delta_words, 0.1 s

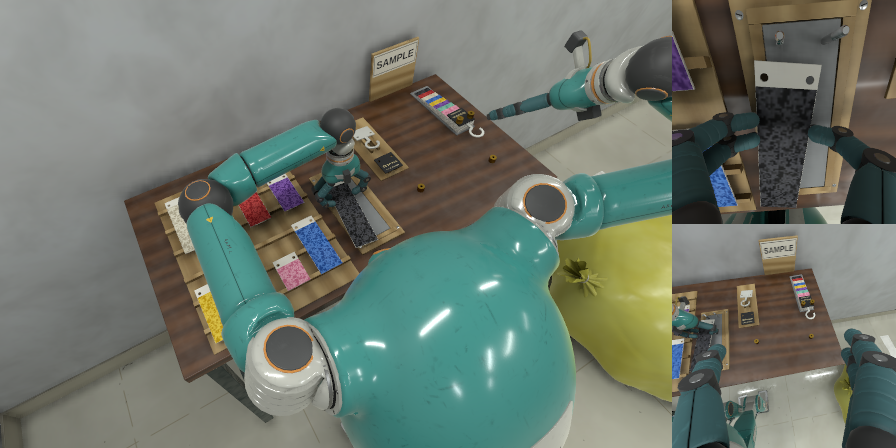R 341 480 584, -23 73 64, 93 -4 37, 126, tips 0 -75 146, 12 74 147, -12 74 147. L -3 783 608, 3 100 0, 92 -3 38, 48, tips 0 33 131, 12 -32 131, -12 -32 131. Base. Camera 811, -2 83 56, 100 3 0

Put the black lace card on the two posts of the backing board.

R right 0 L right 1 up 22 away 2 ccw 2 close 15t500497498i500503499m500504499
